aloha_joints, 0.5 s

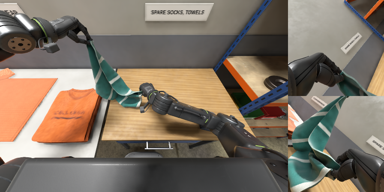R joints 38 31 -66 129 -1 -71 56, 463 10 955, 40 19 -90, 82 38 44, 0, tips 12 32 104, 19 44 105, 3 43 104, -9 36 47, -19 35 43. L joints 129 77 -114 121 74 -27 31, 535 224 1218, 52 -30 -80, -69 39 -61, 0, tips 17 -26 105, 20 -41 105, 6 -37 104, -9 -36 47, -19 -35 43. Torso joints 743. Base. Head 0 55. Camera 125 1 1403, 57 0 -82, 0 -100 0
[2.244, 1.344, -1.981, 2.119, 1.298, -0.474, 0.545, 0.00, 0.017, -0.026, 0.105, 0.020, -0.041, 0.105, 0.006, -0.037, 0.104, -0.009, -0.036, 0.047, -0.019, -0.035, 0.043, 0.664, 0.543, -1.145, 2.246, -0.011, -1.240, 0.974, 0.00, 0.012, 0.032, 0.104, 0.019, 0.044, 0.105, 0.003, 0.043, 0.104, -0.009, 0.036, 0.047, -0.019, 0.035, 0.043, 0.743, 0.000, 0.000, 0.000, 0.000, 0.960]

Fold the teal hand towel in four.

[2.244, 1.344, -1.981, 2.117, 1.299, -0.473, 0.543, 0.00, 0.015, -0.051, 0.095, 0.015, -0.028, 0.099, 0.003, -0.029, 0.099, -0.009, -0.036, 0.047, -0.018, -0.035, 0.043, 0.664, 0.543, -1.145, 2.246, -0.011, -1.240, 0.974, 0.00, 0.015, 0.052, 0.095, 0.017, 0.034, 0.101, 0.004, 0.035, 0.100, -0.009, 0.036, 0.047, -0.018, 0.035, 0.043, 0.743, 0.000, 0.000, 0.000, -0.003, 0.959]
